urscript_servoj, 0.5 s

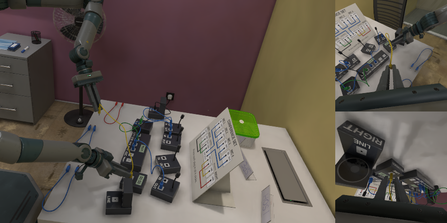R joints 54 35 -88 74 -145 17 -144, 771 -162 80, 64 42 -65, -55 83 0, 24. L joints 95 31 -127 120 27 -41 82, 596 45 248, 46 -42 -78, -68 -74 0, 11. Torso joints 822. Base. Camera 864 -1073 949, 4 86 -51, 99 5 15
servoj([0.9372, 0.6073, -1.5378, 1.2885, -2.5262, 0.2958, -2.5170]) # right
rq_move(208) # right
servoj([1.6529, 0.5341, -2.2251, 2.0969, 0.4726, -0.7189, 1.4332]) # left
rq_move(234) # left
set_torso([0.822])
set_base([0.000, 0.000, 0.0000])

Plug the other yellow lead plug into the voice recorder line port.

servoj([0.9325, 0.9212, -1.4463, 1.7904, -2.5785, 0.4991, -2.4395]) # right
servoj([1.6525, 0.5338, -2.2252, 2.0958, 0.4725, -0.7187, 1.4331]) # left
rq_move(255) # left
set_base([0.000, 0.000, -0.0003])
